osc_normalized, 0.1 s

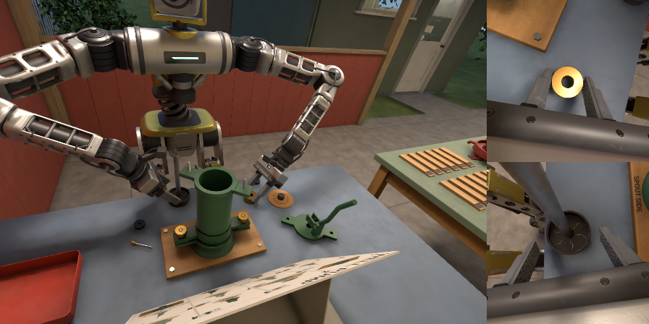R 284 -90 53, -10 61 -79, 99 16 0, 87. L 342 159 28, 10 -63 -77, -99 -16 0, 43. Base. Camera 846 -137 570, -73 36 -58, 37 92 11

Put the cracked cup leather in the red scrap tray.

[-0.003, 0.023, -0.025, 0.000, 0.000, 0.000, -0.58, 0.000, 0.000, 0.000, 0.000, 0.000, 0.000, 0.39, 0.000, 0.000, 0.000]
